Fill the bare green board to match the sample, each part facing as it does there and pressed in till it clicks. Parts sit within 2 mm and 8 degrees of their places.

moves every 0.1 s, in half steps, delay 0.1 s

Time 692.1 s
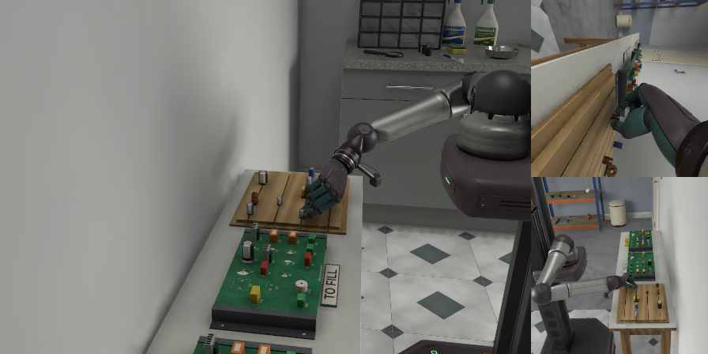C523 R522642532423563492507495400006t515532624i516561625m507545564r490542557l478541552e637586597

Rl501499506
Rm500497505r500500502
Rm500498505r500500502l500500503
Rr500500502l500500502
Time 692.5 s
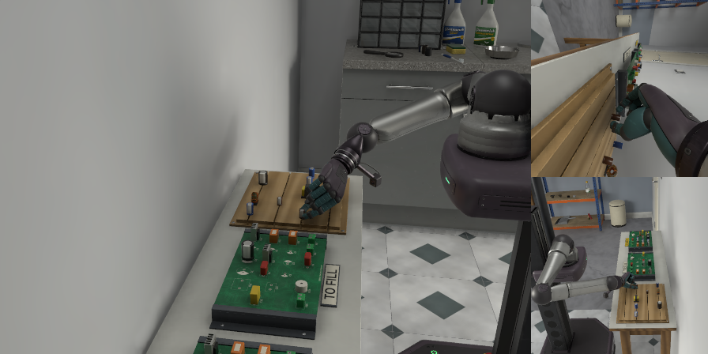C523 R522642532423563492507495400011t515529624i515565625m507544569r490541562l479539558e637586597

Rr500500502
Rm500501502r500500502
hold
Rr500499501
R501494497r500499501
R501482497
R499468498499506498500
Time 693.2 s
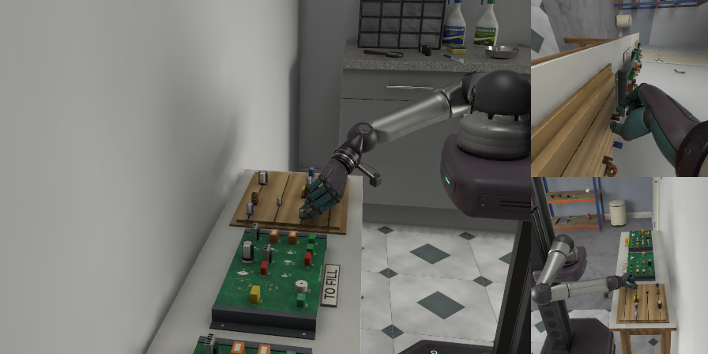C523 R522642532423563492507495400011t515529624i515565625m507543574r490541565l479539560e637586597

R499456498499514494500
R498456496501526487500t500499500
R498468494500536480500
R496480491498542479500
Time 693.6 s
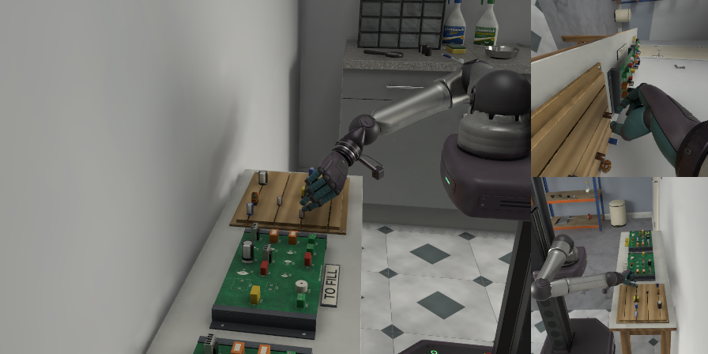C523 R522637532424564495502495400011t515529624i515565625m507543574r490540566l479539560e635577598

R496486491494548476500
R494488492494552476500
R493488494493556475500
R490490498491560474500
